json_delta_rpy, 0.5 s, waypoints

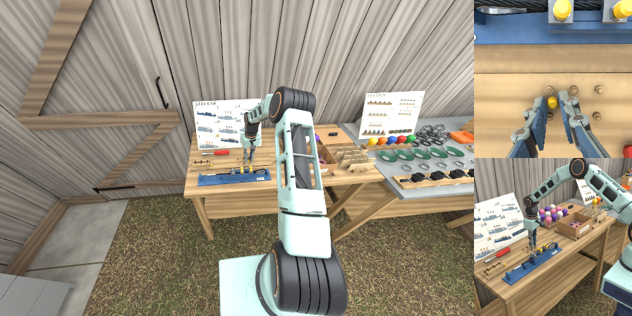R 637 -19 32, 1 0 -100, -24 97 0, 19. Base. Camera -1 126 725, 68 -8 -73, -12 -99 0

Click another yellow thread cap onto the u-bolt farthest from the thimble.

{"arm": {"position": {"x": 0.3, "y": 0.0, "z": -0.5}, "rotation": {"roll": 0.0, "pitch": -0.1, "yaw": 0.0}, "grip": 0.00}}
